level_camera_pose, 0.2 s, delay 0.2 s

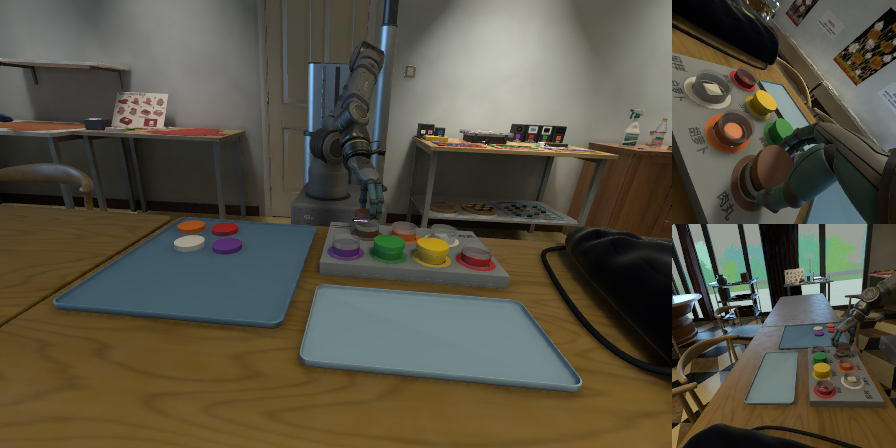R 79 217 655, 2 100 -8, 25 -9 -97, 54, tips 13 6 105, 20 72 105, 5 72 105. Base. Camera 299, 2 36 93, 100 -4 0
R520554414502600492525491403054t500500500i500500500m500500500 B500500500

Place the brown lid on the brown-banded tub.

R520559413501600491525491403039t500507500i500496500m500496500
